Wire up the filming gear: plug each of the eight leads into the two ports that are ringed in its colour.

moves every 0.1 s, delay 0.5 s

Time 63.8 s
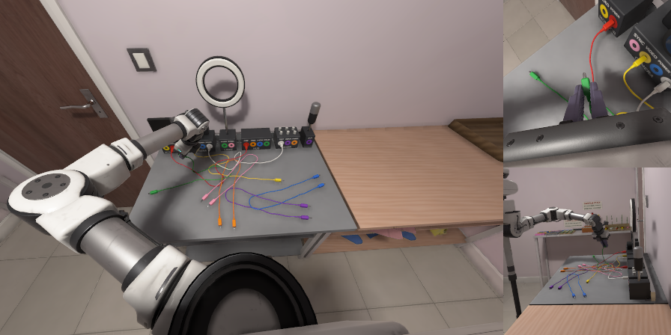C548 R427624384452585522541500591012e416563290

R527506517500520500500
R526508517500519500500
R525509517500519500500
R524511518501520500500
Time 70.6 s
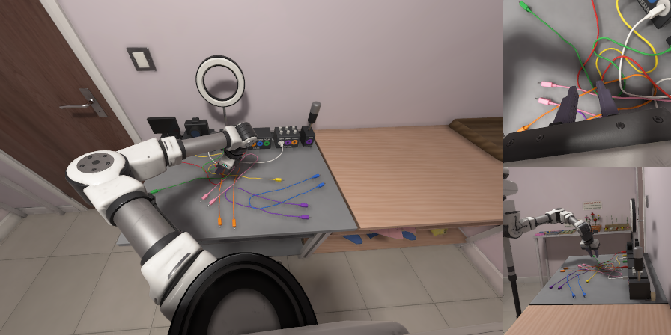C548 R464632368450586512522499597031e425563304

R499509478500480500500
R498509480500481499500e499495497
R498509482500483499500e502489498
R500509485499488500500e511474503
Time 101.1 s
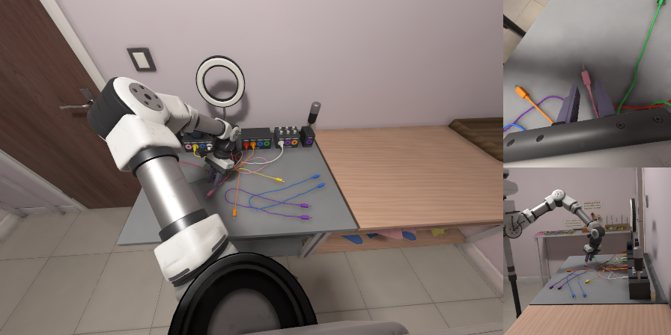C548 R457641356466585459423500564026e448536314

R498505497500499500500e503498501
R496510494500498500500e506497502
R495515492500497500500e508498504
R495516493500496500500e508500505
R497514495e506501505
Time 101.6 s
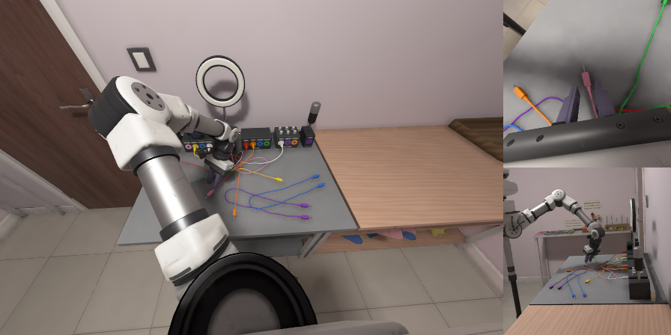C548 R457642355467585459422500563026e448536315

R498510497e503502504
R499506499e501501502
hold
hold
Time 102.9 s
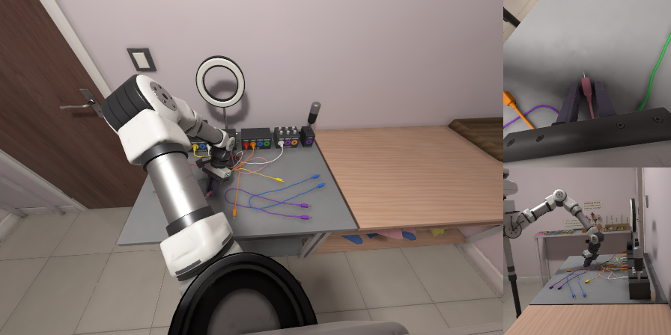C548 R455650352469585457419500559026e452536317

R500483503500505500500e492495491
R499478505500510500500e490494489
R498479506500515500500e490494489
R496480508500519500500e487496488
R494481509500520500500e484500487
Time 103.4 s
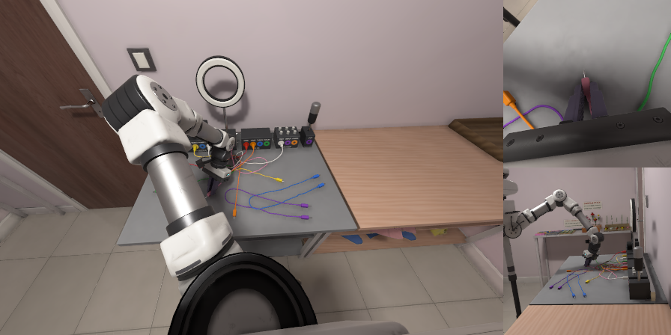C548 R455650352469585457419500559012e452536317

R492482511500520500500e482504487
R492484512500520501500e481507488
R491485513500520501500e479510488
R489487514500520500500e479512488
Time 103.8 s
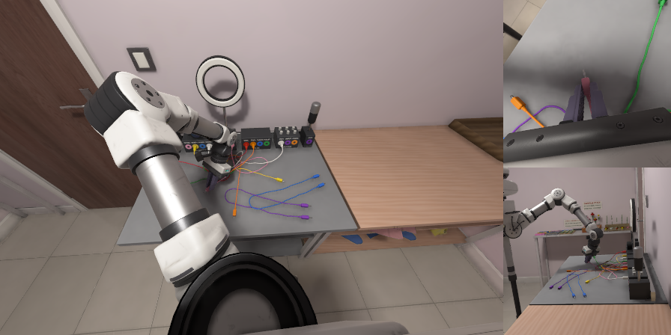C548 R454642354463585462428500569012e448533313

R488489515500519500500e479515488
R488490516500519500500e479517488
R488491516500520500500e479519488
R487492516500520500500e479521487
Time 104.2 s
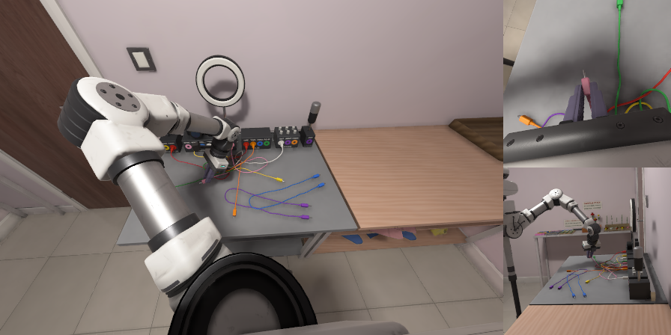C548 R452634358454585474450500587012e441534308

R486494517501520500500e482519488
R486495517501520501500e486511488
R486496517500520501500e487513489
R487496517500520500500e487513488
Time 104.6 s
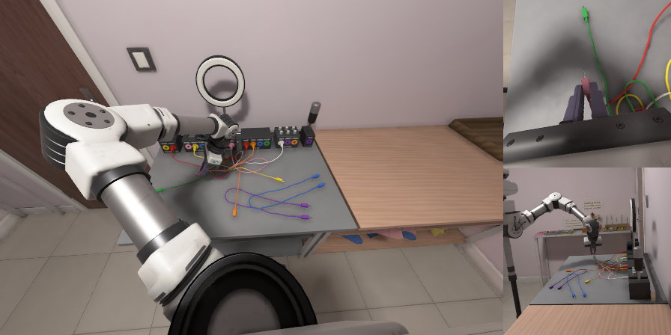C548 R447630364449585488476500597012e433540303

R486499518500519500500
R486499518501520500500
R487500518500520500500
R486500517500520500500
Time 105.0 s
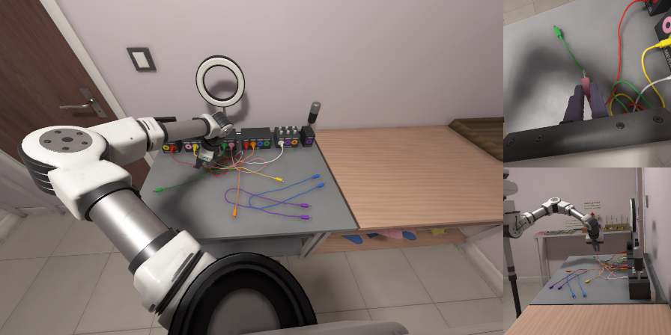C548 R442627371447585503505500600012e425547298

R487502517500520500500
R487502517501520500500
R487503518501520500500
R486504518500520500500
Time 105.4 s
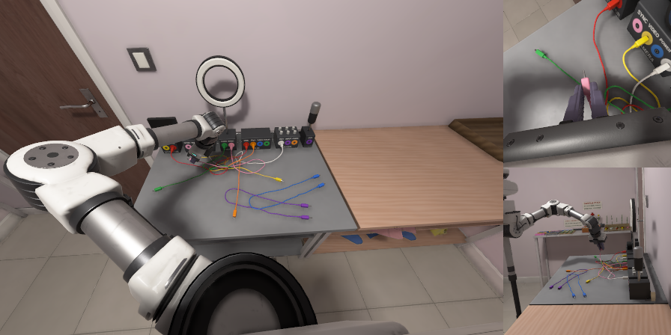C548 R436626379450585517532500595012e421551294

R487505517500520500500
R488506517500520500500
R488507517500520500500
R489508517500520500500
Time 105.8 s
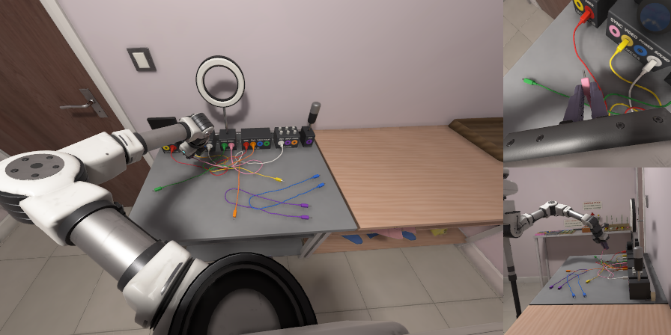C548 R431627386457585531558500582012e418552290

R489509516500520500500
R490510516501520500500
R490512515501520500500
R491513515500519500500
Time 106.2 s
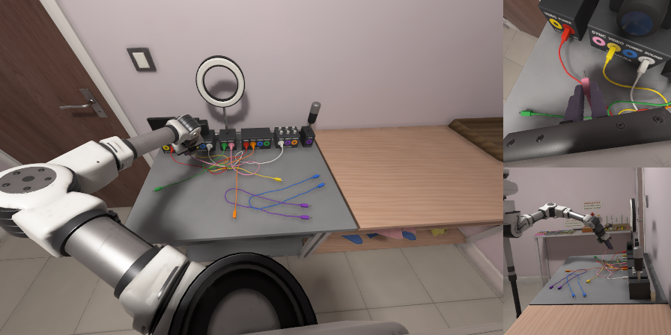C548 R426629393467585541578500562012e415556286

R493512513500517500500
R496511511500515500500
R497510508500512501500
R498509507500509501500
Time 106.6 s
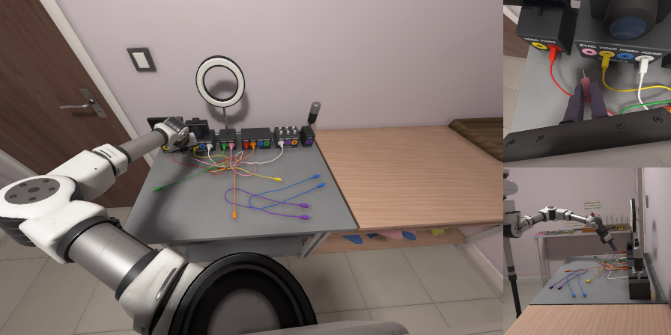C548 R422632400480585549593499538012e414562285

R499509506500505500500
R499507505
R499505503500501500500
hold
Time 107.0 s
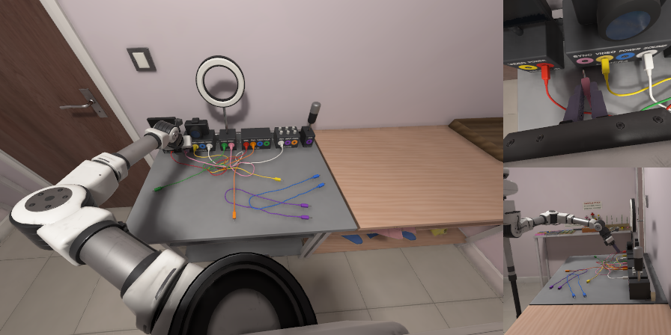C548 R419637406493585552599499514012e413569287

R500501500
hold
hold
R499500502
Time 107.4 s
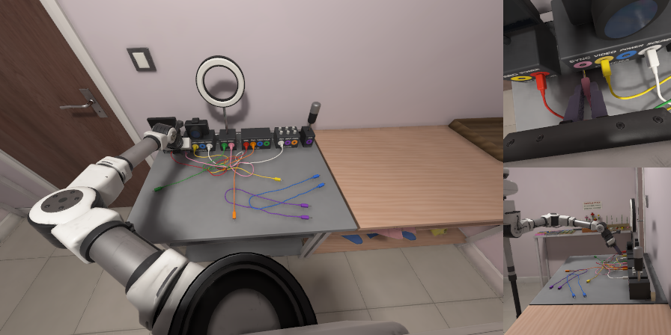C548 R418641408498585553600499506012e414573289

R499501504
R500501506
R500501507
R500500509
R499500512
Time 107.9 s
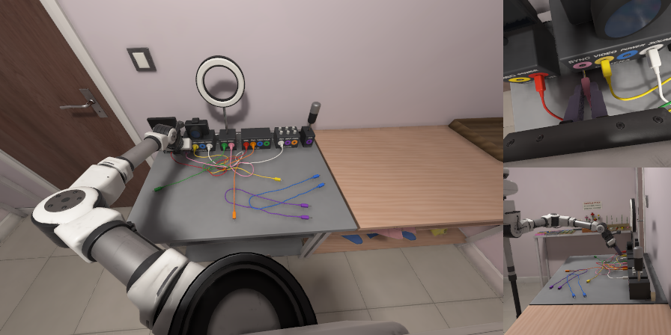C548 R418641409498585553600499505012e414574289

R499502516
R499502514
R499502510
hold
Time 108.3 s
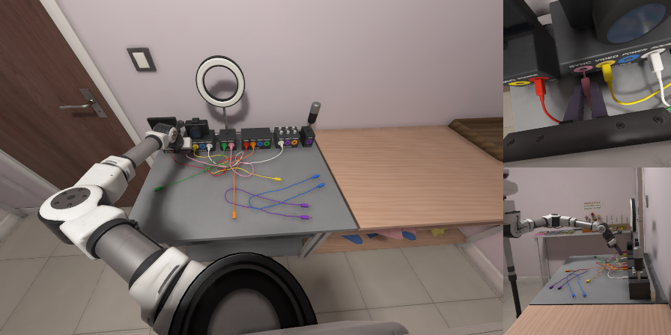C548 R418642411498585553600499505012e415575291

hold
R499502503
R500501499
R500501498
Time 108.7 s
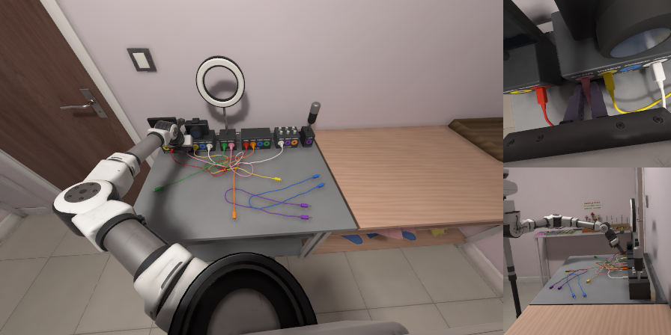C547 R418641415498585552600499505012e417576295

hold
hold
R500501499500500500511
hold
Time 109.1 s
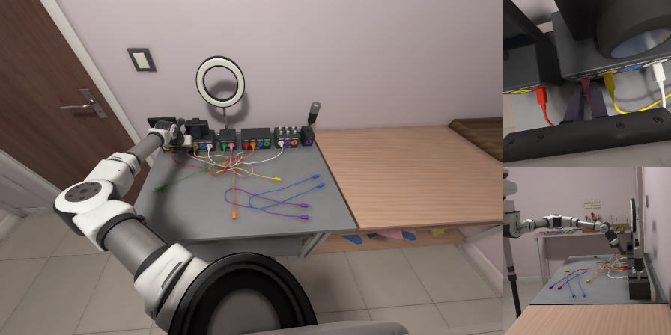C548 R418641414498585552600499505012e417576295

hold
hold
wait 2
R500498499
R500492493500499500500
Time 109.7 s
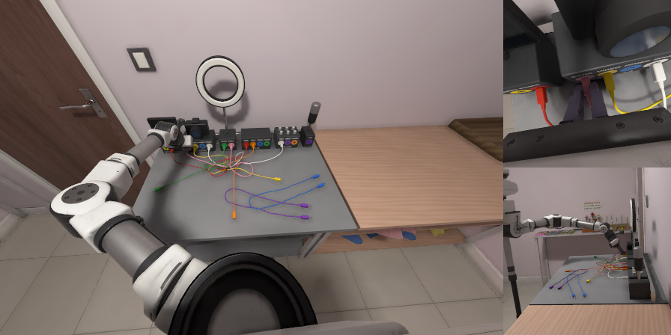C548 R418642414497585553600500505012e416575294

R500486486500497500500
R499484481500491500500
R498486480500485500503
R497489482500482500500
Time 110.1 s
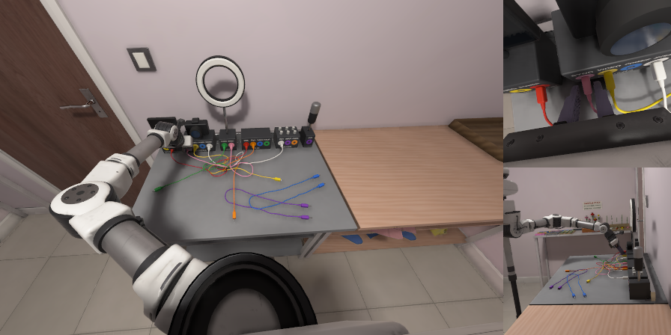C548 R418642414497585553600500505023e416575293

R497492483500481500500
R497493483500480500500
R496494483500480500500
R495495483500480500500
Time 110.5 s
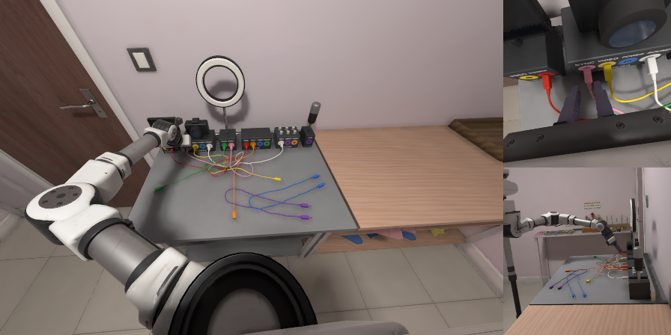C548 R418636407491585553599500517023e414568288

R496496483500480499500
R496497482500480499500
R495498482499480500500
R495498482499480500500
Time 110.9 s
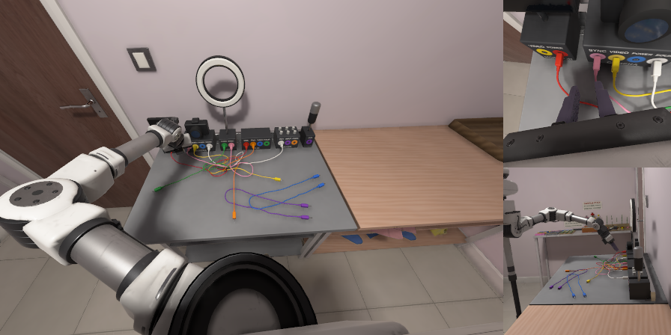C548 R416633401479585549592500540026e413563285

R495498483500480500500
R495500482500480500500
R495501482500480500500
R494501482499481500500e503494503
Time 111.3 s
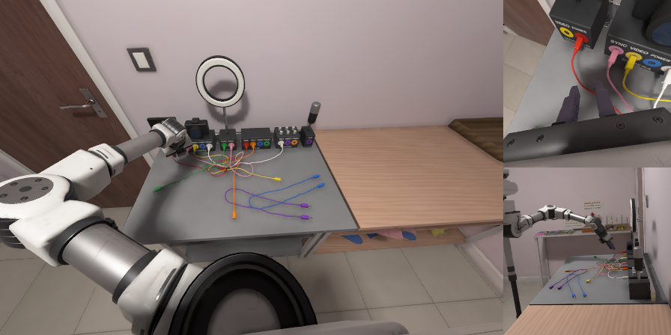C548 R414632393467585541577499564026e414559284

R494501482499481500500
R494502482500480500500
R494503482500480500500
R494504483500480500500
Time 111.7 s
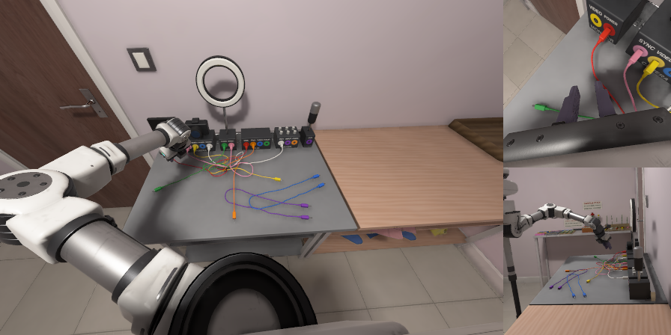C548 R412631386456585530555499583026e414556285

R494504483500480500500
R494505483500480500500
R493505483499480500500
R493506484499480500500
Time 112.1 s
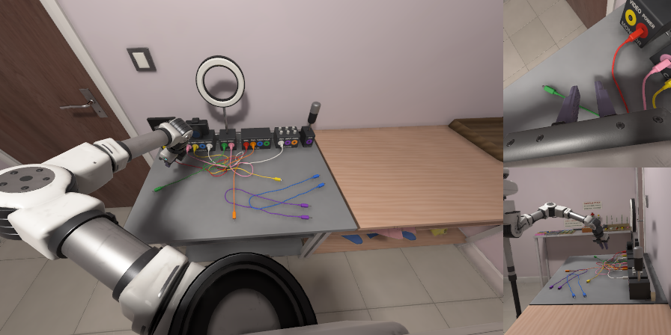C548 R410632379450585517530499595026e415555286

R494507484500481500500
R494508484500481500500
R493509485500481500500
R494509488500482500500
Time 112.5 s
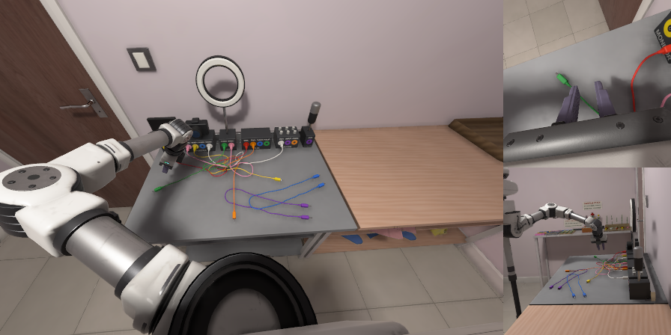C548 R407634372447585502502499600026e416556287

R495509490500485500500
R497507493499489500500
R497506495499492500500
R497505497500495500500
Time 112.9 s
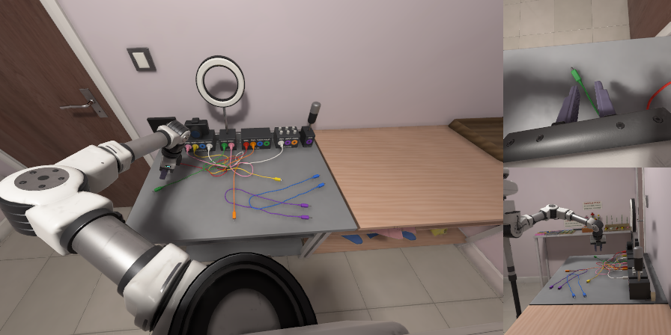C548 R404636365449585487475500597026e416558288

R498506498500497500500
R499504499500498500500
R499503499
hold
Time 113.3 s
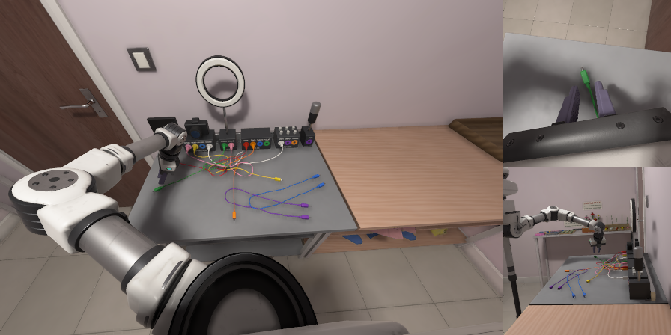C548 R402640362452585477456500590026e416561290

hold
hold
R497505499500498500500
R494510496500496500500
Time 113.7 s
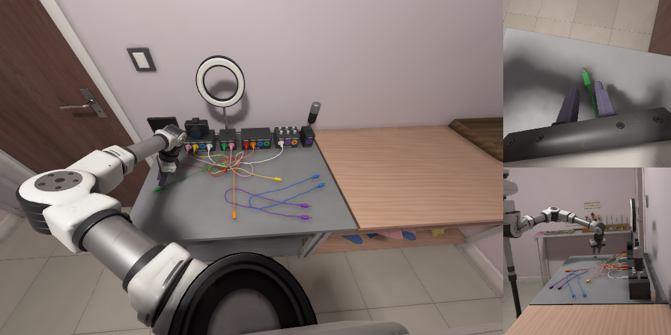C548 R401642361453585475452500588026e416563291

R492515495500495500500
R492516495500495500500
R494515497500496500500
R497511498
R498505499
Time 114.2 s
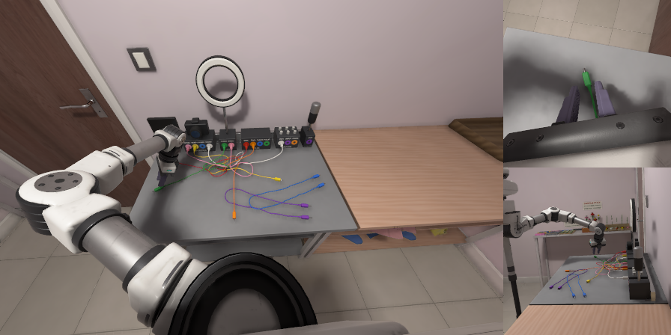C548 R401642361454585474451500587026e416563291

hold
R500500500
R500500500500500500474
hold
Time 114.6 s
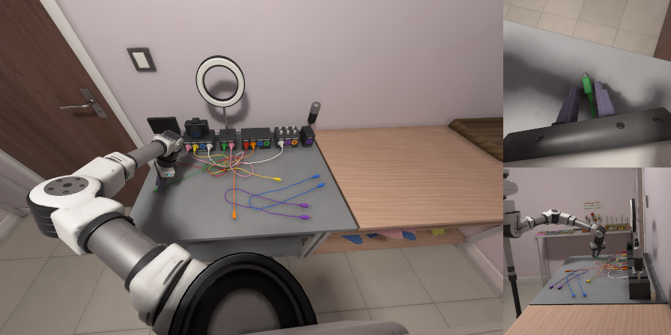C548 R398649359456585471446500584026e416568291

R500500500
hold
hold
hold
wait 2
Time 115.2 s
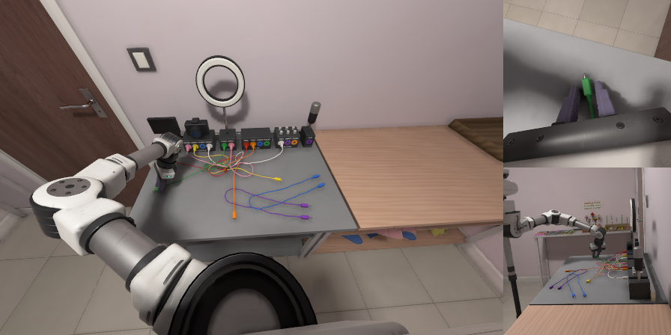C548 R397650359456585471445500584026e415568291

R502490501500502500500
R505478502500504500500
R511465505501510500500
R517459508500516500500
R525459512500520500500
R532463514500520500500
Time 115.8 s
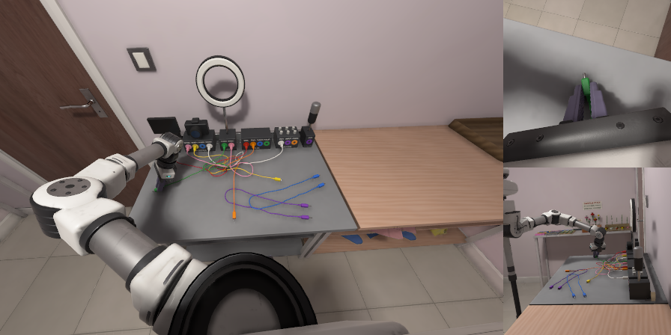C548 R397650359456585471445500584012e415568291

R538469516500520500500
R541473517500520500500
R543478518500521500500
R545482519500521499500
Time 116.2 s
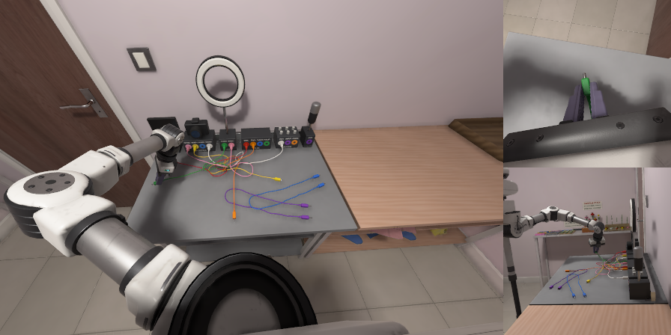C548 R403635361451585479460500592012e416557288

R546486520500520499500
R547489520500520500500
R548491520500520500500e506509516
R548493520500521500500e506512517
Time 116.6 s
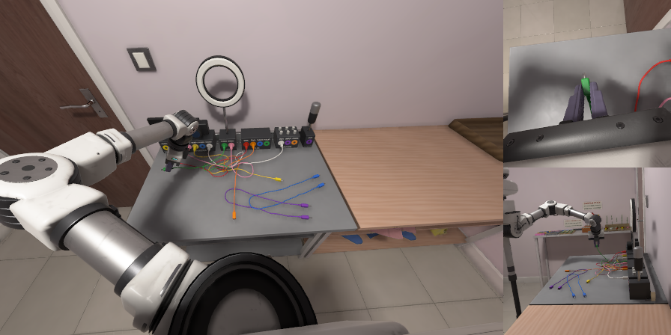C548 R418623367447585494488499599012e419549289

R547496520500520500500e508509518
R547497521500521500500
R548500521500521500500
R548502521500521500500
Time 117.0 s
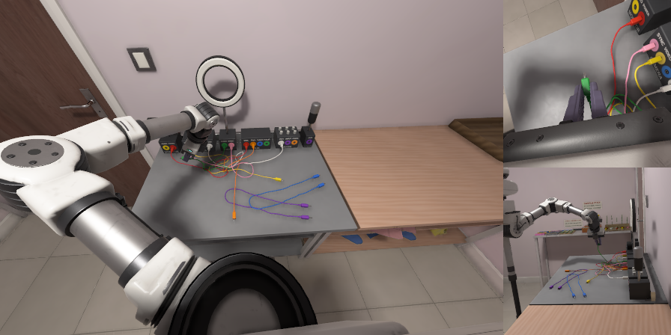C548 R435618374448585508514499599012e422546293

R548503521500520499500
R548504522500520499500
R547506522500520500500
R547508521500521500500
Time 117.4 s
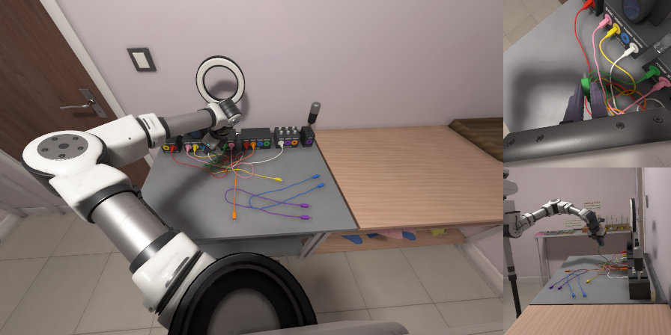C548 R455616382452585522542500591012e426550300

R547510521500521500500
R546512522501521499500
R545515522501520499500
R544517523500520500500
